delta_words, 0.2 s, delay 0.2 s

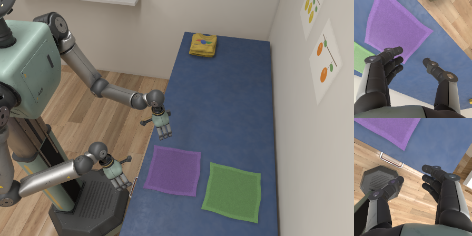R -242 1144 575, 32 94 -9, 36 -21 -91, 40, tips 0 -30 145, 23 28 147, 0 28 147, -23 28 147. L -66 1066 805, 9 100 -2, -38 5 93, 43, tips 0 31 145, 23 -30 147, 0 -29 147, -23 -30 147. Base. Camera 2071, 0 77 64, 100 0 0

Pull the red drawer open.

R left 13 down 9 away 18 tipnear 5 ccw 14 tipright 3 close 4t500501500i500498500m500498500r500498500 L right 19 up 1 away 6 tipnear 1 ccw 14 tipleft 2 close 1t500500500i500501500m500500500r500500500 B500500500
